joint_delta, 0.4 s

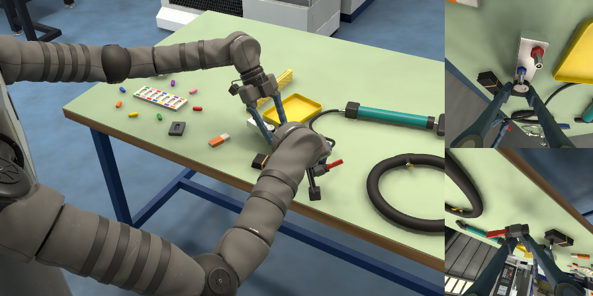R joints 48 25 -47 81 -145 69 -61, 710 -73 76, 50 48 -72, -87 31 -39, 11. L joints 60 19 -51 55 -129 87 -81, 702 92 44, 13 -52 -84, 97 23 1, 31. Camera 164 -892 915, 28 73 -63, 91 -41 -8

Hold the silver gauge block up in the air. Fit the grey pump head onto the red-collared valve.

R430562535525648253230489 L484565473524563571308471
